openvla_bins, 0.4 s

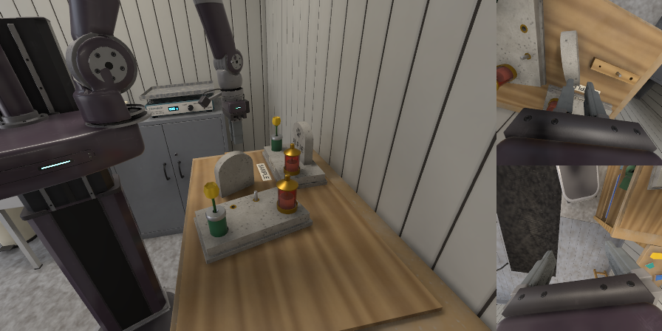R -362 62 173, 7 87 48, 87 -29 41, 94. L -37 -87 734, 8 88 47, -34 -42 84, 23. Base. Camera 460, -7 -87 -48

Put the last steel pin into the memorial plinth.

128 128 128 128 128 128 255 111 136 196 127 128 128 102 128 128 128
